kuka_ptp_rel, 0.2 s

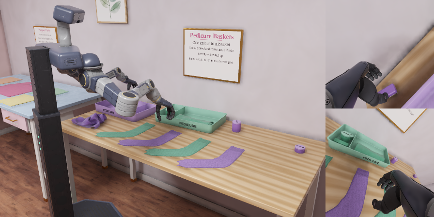R joints 76 76 -98 115 48 -62 47, 463 -275 153, 0 0 -100, 100 -1 0, 39, tips 15 20 124, 21 74 126, 4 74 125, -12 74 122, -28 76 109. L joints 33 55 1 39 23 -55 -35, 667 504 94, 14 1 -99, -98 -10 -14, 50, tips 15 -15 124, 21 -79 125, 4 -80 125, -12 -80 122, -27 -82 109. Torso joints 610. Base. Camera -391 -1611 751, 51 80 -32, 84 -54 -2

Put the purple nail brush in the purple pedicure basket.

R: GRIP(39.3)
L: PTP_REL {A1 0.02, A2 -0.16, A3 0.08, A4 -0.66, A5 0.22, A6 0.72, A7 -0.48}
L: GRIP(49.4)
